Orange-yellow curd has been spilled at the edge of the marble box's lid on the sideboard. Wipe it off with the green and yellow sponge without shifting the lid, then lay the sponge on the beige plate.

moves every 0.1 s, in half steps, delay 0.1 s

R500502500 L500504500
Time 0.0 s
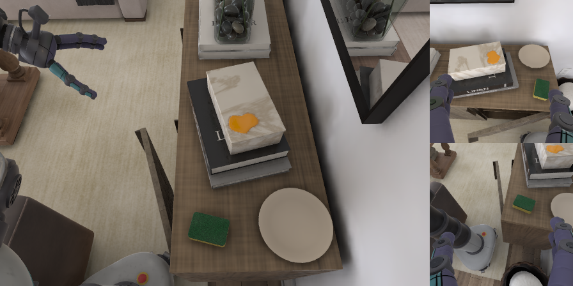C561 R483593226482568571596497527083t500450596i508549597m492549597e447554163 L452580331581558508502510401083t500550596i508451597m492451597e442539282

R500506500 L500508500
R499518501e496510502 L500518500e497514492
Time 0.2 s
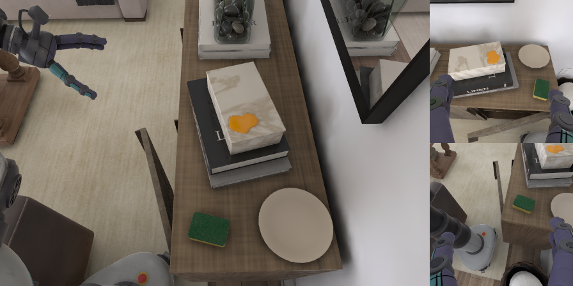C561 R483593226482568571596497527083t500450596i508549597m492549597e447554163 L452580331581558508502510401083t500550596i508451597m492451597e442539282

R500534500e493526502 L499532501e497532492
R500544500e494536503 L500544500e498542493
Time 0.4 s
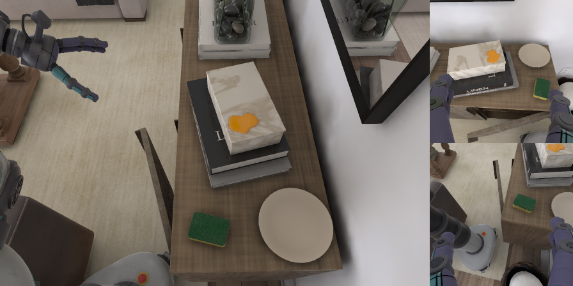C561 R483595226482568571596497527083t500450596i508549597m492549597e447555163 L452582331581558508502510401083t500550596i508451597m492451597e442540282

R500552500e497538500 L500554500e498542496
R500554500e497538500 L500554500e498540496
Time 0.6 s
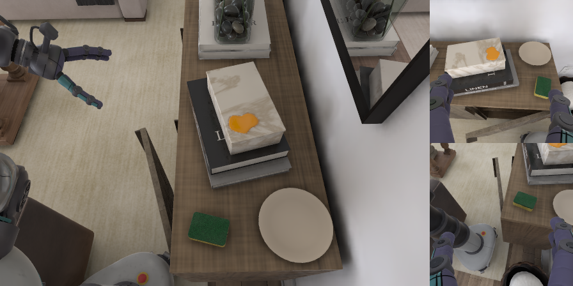C561 R483602226482568571596497527083t500450596i508549597m492549597e448563163 L452589331581558508502510401083t500550596i508451597m492451597e442547283

R500546500e496534502 L499548501e497540494
R497542500e493534502 L499544501e497540492
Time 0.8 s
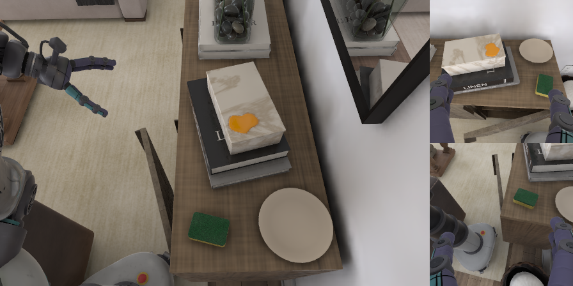C561 R483606226482568571596497527083t500450596i508549597m492549597e448565163 L452593331581558508502510401083t500550596i508451597m492451597e442549283

R497544500e493534502 L500544500e498542490
R500544500e496536502 L500544500e500542492
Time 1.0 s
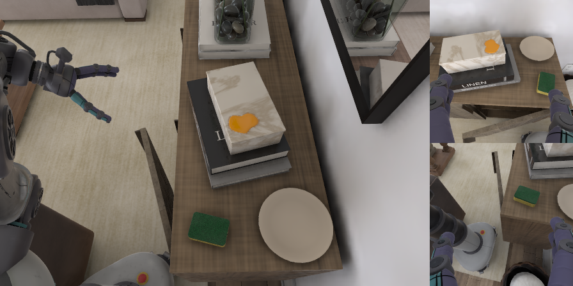C561 R483610226482568571596497527083t500450596i508549597m492549597e448569163 L451597332581558508502510401083t500550596i508451597m492451597e442553283

R500544500e496536502 L500544500e498540493
R500542500e496534502 L500544500e497540492
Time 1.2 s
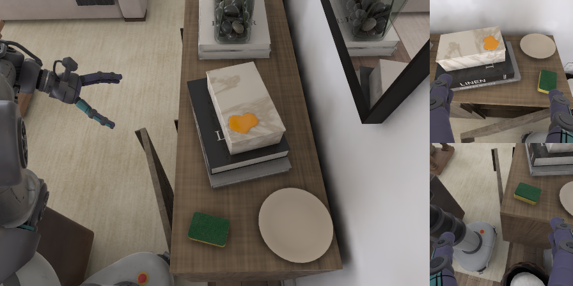C561 R483616226482568571596497527083t500450596i508549597m492549597e448576163 L452603331581558508502510401083t500550596i508451597m492451597e442560283

R500540500e494534503 L500542500e497540492
R499534501e492532503 L500534500e497540489
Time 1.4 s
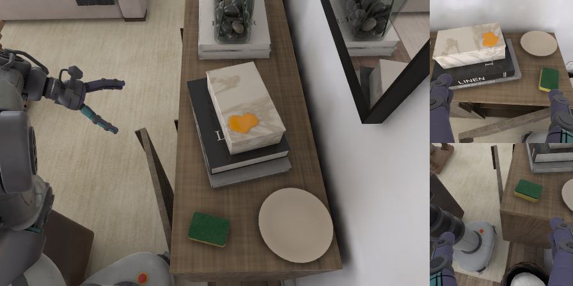C561 R483619226482568571596497527083t500450596i508549597m492549597e448579163 L452606331581558508502510401083t500550596i508451597m492451597e442563283

R499522501e492522503 L499522501e496530486
hold
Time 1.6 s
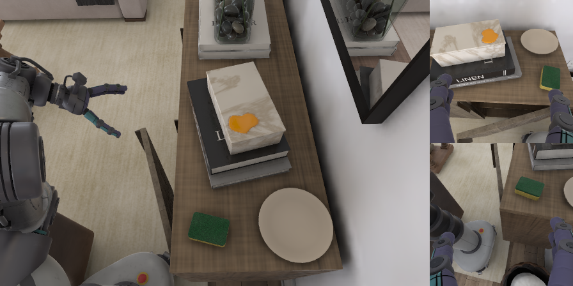C561 R483622226482568571596497527083t500450596i508549597m492549597e448583163 L452609331581558508502510401083t500550596i508451597m492451597e442567283

hold
L500504500
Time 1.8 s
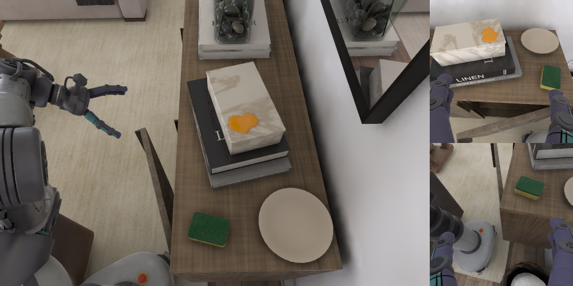C561 R483622226482568571596497527083t500450596i508549597m492549597e447584163 L451609332581558508502510401083t500550596i508451597m492451597e442569282

hold
hold
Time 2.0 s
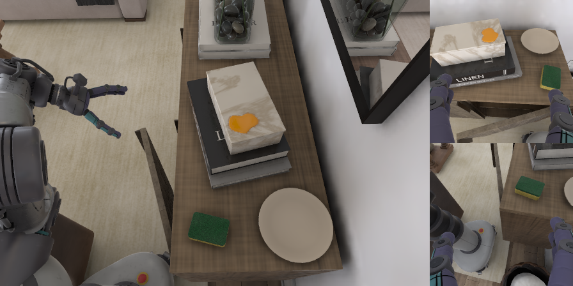C561 R483622226482568571596497527083t500450596i508549597m492549597e447584163 L452609331581558508502510401083t500550596i508451597m492451597e442569282

Le488496489
Le469488483
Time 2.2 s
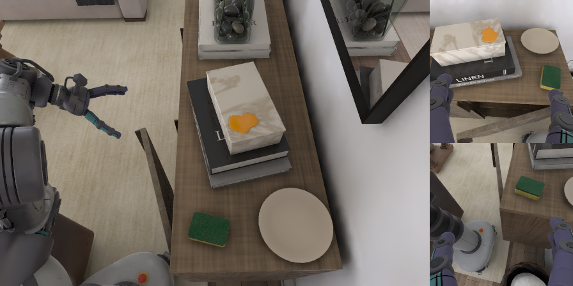C561 R483622226482568571596497527083t500450596i508549597m492549597e447584163 L452609331581558508502510401083t500550596i508451597m492451597e442569282

Le456482480
Le451482480
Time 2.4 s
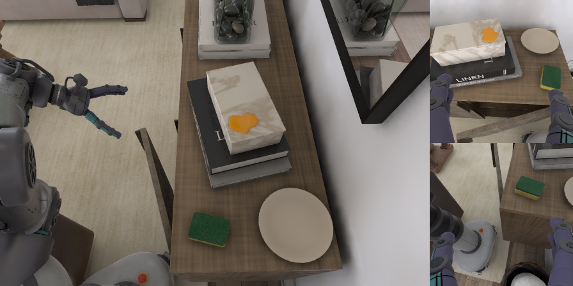C561 R483622226482568571596497527083t500450596i508549597m492549597e447584163 L452609331581558508502510401083t500550596i508451597m492451597e439568281

L506504500e462490479
L524504497499502501500e499504480
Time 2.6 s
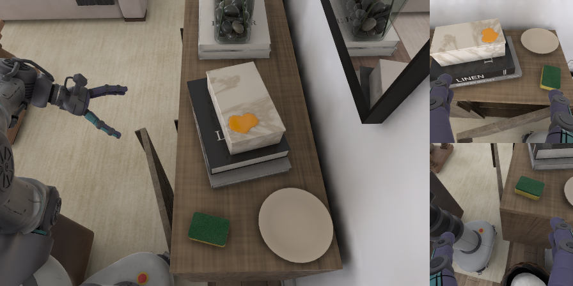C561 R483623226482568571596497527083t500450596i508549597m492549597e447584163 L452609331581558508502510401083t500550596i508451597m492451597e432565279

L543508488499504504500e528514474
L559518473499504507500
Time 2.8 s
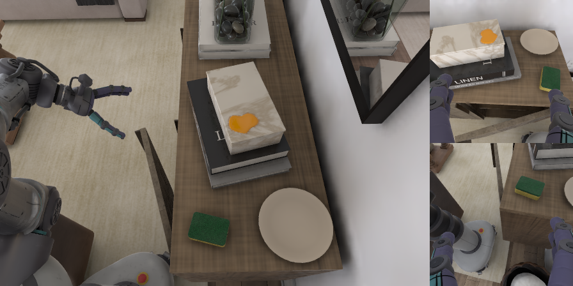C561 R483622226482568571596497527083t500450596i508549597m492549597e447584163 L457610330580559506500510400083t500550596i508451597m492451597e435567278

L562524464499506507500
L546524466499506507500
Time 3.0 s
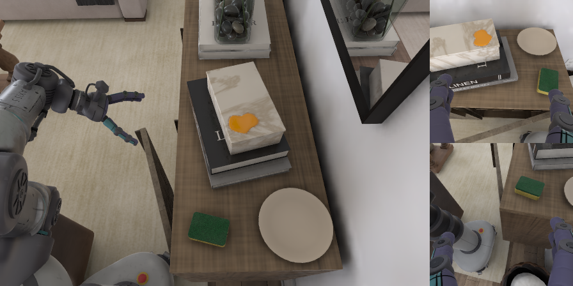C561 R483622226482568571596497527083t500450596i508549597m492549597e447584163 L462612327579561505499510400083t500550596i508451597m492451597e438568275

L530522473499504507500
L522526479497504506500e476494479
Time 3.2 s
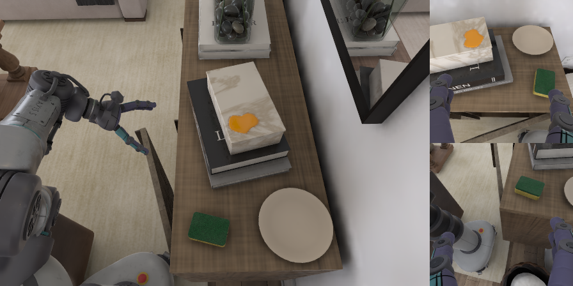C561 R483623226482568571596497527083t500450596i508549597m492549597e447584163 L466614324577563503497509400083t500550596i508451597m492451597e441571271

L523524478497504506500e413466492
L523518475499504504500e422474488
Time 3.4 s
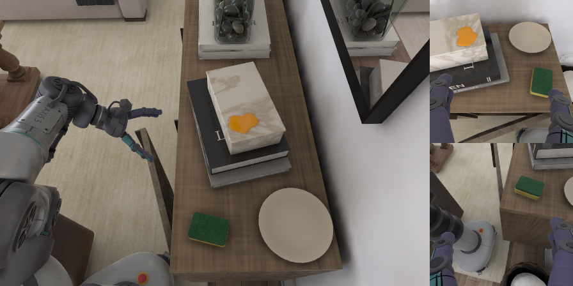C561 R483623226482568571596497527083t500450596i508549597m492549597e447584163 L469617320575566501495507400083t500550596i508451597m492451597e434568270

L531526463500506506500e454492485
L547548445499510513500e477498484
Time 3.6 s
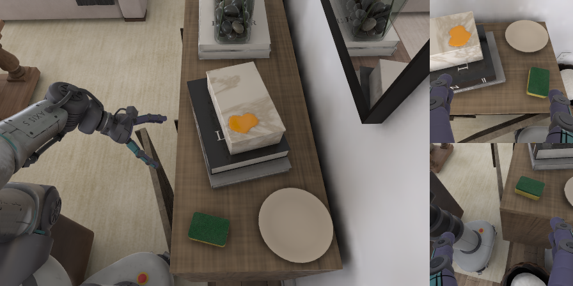C561 R483623226482568571596497527083t500450596i508549597m492549597e447584163 L472619317574567500493508401083t500550596i508451597m492451597e430567269

L550560432497512516500e492502485
L547566427495512517500e502506486
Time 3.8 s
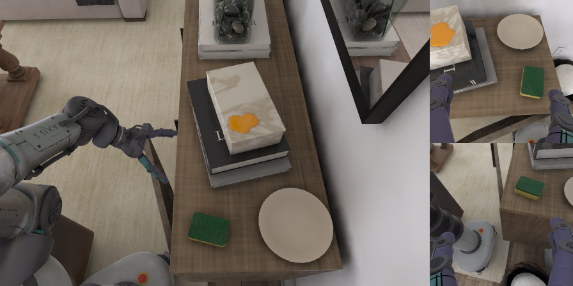C561 R483622226482568571596497527083t500450596i508549597m492549597e447584163 L476623311571571497489507401083t500550596i508451597m492451597e429567268

L545572430497512516500e511506497
L541578437498512514500e520502513
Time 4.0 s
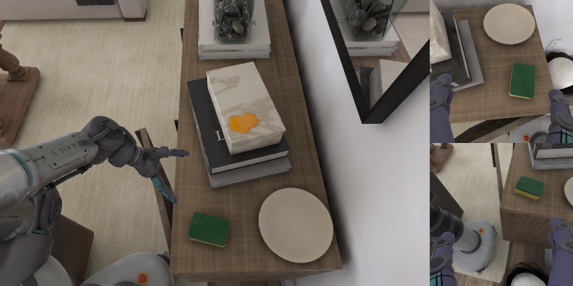C561 R483623226482568571596497527083t500450596i508549597m492549597e447584163 L482632301565576492483504401083t500550596i508451597m492451597e432568268

L537584447496512513500e531502531
L533588454498510511500e545508540
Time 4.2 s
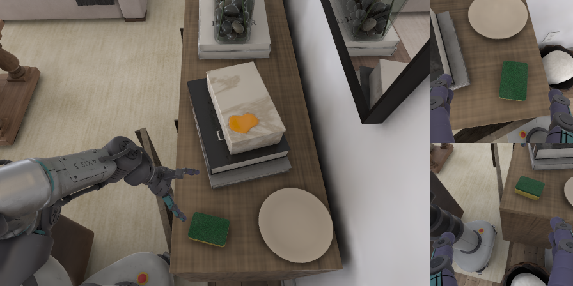C561 R483623226482568571596497527083t500450596i508549597m492549597e447584163 L486641295560579489479502402083t500550596i508451597m492451597e437568271

L525586466498508509500e550514534
L517578478497504506500e549520526
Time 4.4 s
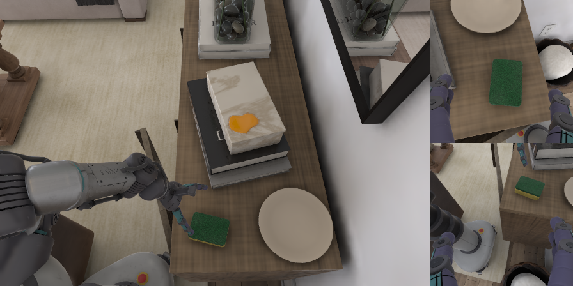C561 R483622226482568571596497527083t500450596i508549597m492549597e447584163 L489647292557581487477501403083t500550596i508451597m492451597e440569273

L512568487e540524512
L507554493e530520506
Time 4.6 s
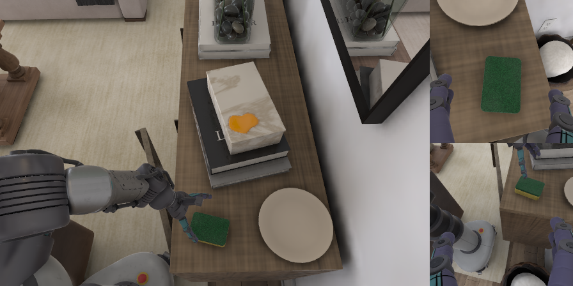C561 R483623226482568571596497527083t500450596i508549597m492549597e447584163 L491655290556582486476500403083t500550596i508451597m492451597e448573275

L503536497e513508506
L501518499e496494507
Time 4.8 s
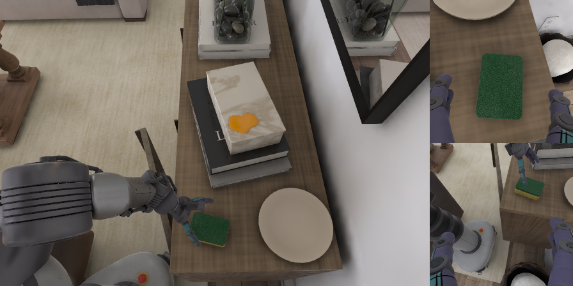C561 R483622226482568571596497527083t500450596i508549597m492549597e447584163 L491660289556582486476500403083t500550596i508451597m492451597e454578275

hold
hold
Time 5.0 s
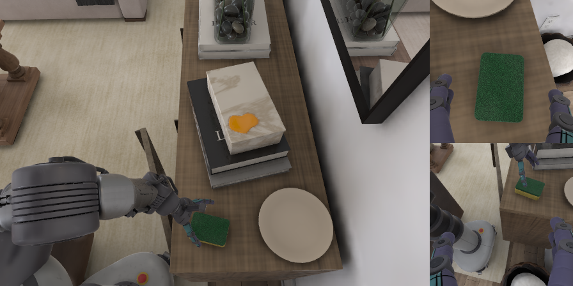C561 R483623226482568571596497527083t500450596i508549597m492549597e447584163 L492661289556582486476500403083t500550596i508451597m492451597e454578276

hold
hold
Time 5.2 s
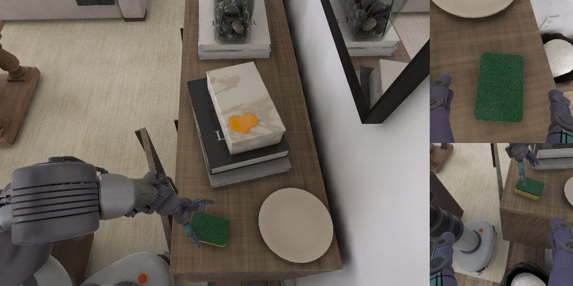C561 R483623226482568571596497527083t500450596i508549597m492549597e447584163 L492661289556582486476500403083t500550596i508451597m492451597e454578276

hold
L497508500
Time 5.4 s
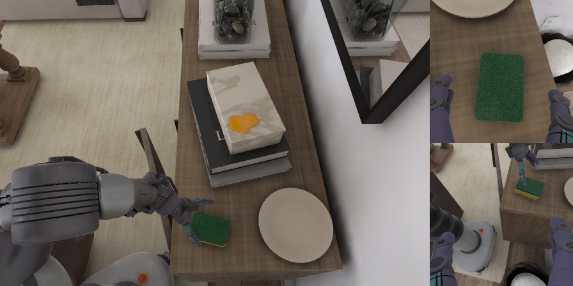C561 R483623226482568571596497527083t500450596i508549597m492549597e447584163 L492661289556582486476500403083t500550596i508451597m492451597e454578276

hold
hold
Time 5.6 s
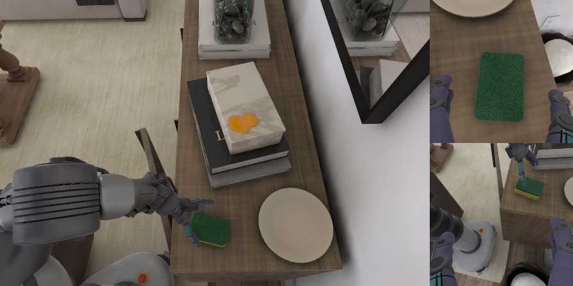C561 R483623226482568571596497527083t500450596i508549597m492549597e447584163 L491661289556582486476500403083t500550596i508451597m492451597e455578276

hold
L506516497
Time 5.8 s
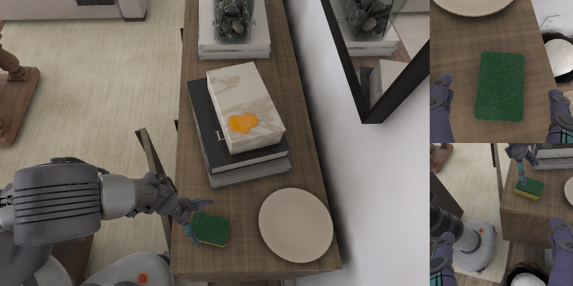C561 R483623226482568571596497527083t500450596i508549597m492549597e447584163 L491661289556582486476500403083t500550596i508451597m492451597e455578276

L510532495e507506507
L512544495e518514513
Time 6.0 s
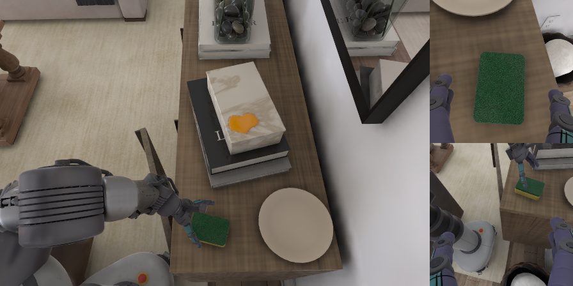C561 R483623226482568571596497527083t500450596i508549597m492549597e447584163 L492663289556582486476500403083t500550596i508451597m492451597e456579275

L511548497
L507546495
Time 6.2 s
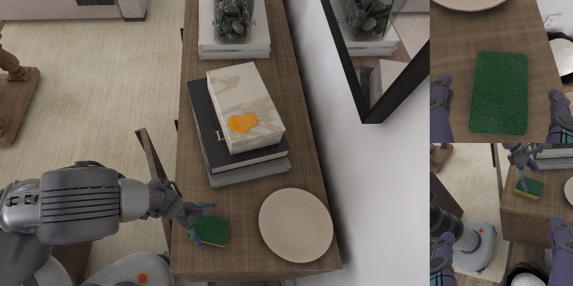C561 R483622226482568571596497527083t500450596i508549597m492549597e447584163 L494669288556582486476500403083t500550596i508451597m492451597e461585276

L503540497t500498500i500502500m500502500
L500532500t500495500i500505500m500505500
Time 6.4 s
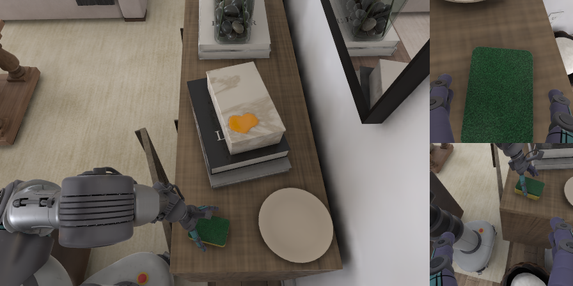C561 R483623226482568571596497527083t500450596i508549597m492549597e447584163 L494673288556582486476500403083t500550596i508451597m492451597e464589276

L500524500t500492500i500508500m500508500
L500516500t500490500i500510500m500510500
